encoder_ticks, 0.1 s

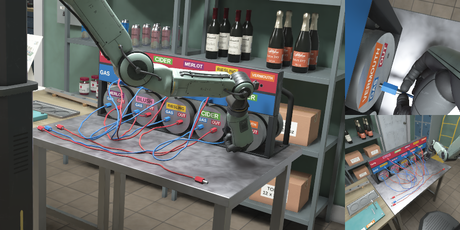R joints 39 30 57 22 -78 68, 648 -289 50, 46 69 -55, -1 -62 -78, 0, tips 22 46 129, 24 68 131, 8 52 90, -13 48 80. Torso joints 758. Base. Camera -860 -985 558, 82 51 -25, 54 -84 7
2495,2391,2699,2300,1160,2819,0,22,46,129,24,68,131,8,52,90,-13,48,80,758,0,0,2048

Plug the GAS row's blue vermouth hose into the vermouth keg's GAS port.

2494,2391,2699,2300,1161,2819,0,23,51,126,26,61,128,8,52,87,-13,48,77,758,0,0,2048
